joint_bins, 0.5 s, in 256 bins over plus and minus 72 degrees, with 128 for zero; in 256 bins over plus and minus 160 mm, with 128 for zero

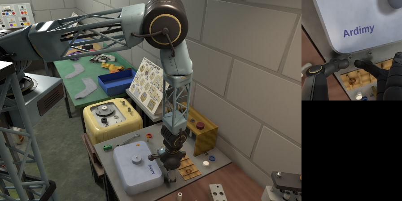R joints 81 70 11 106 -33 3 -65, 277 -566 30, 15 5 -99, 93 34 16, 12, tips 0 -19 157, 30 123 159, 0 17 160, -30 118 163. Torso joints 820. Camera -456 -643 878, 83 19 -52, 23 -97 0

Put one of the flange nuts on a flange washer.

128 130 128 127 128 128 128 21 128 128 128 128 128 128 128 128 128 128 128 128 128
